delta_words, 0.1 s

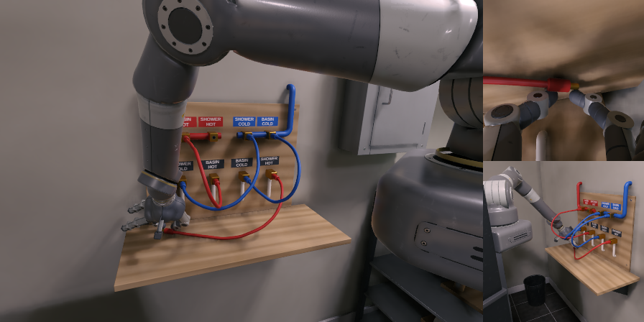R -231 409 712, -15 80 58, -99 -14 -6, 15, tips 0 -20 176, 30 124 157, 0 18 178, -30 125 157. Camera 435, 1 25 97, 100 -3 0

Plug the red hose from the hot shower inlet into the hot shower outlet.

R left 8 down 2 near 23 tipaway 0 open 1t500500500i500500500m500500500r500500499
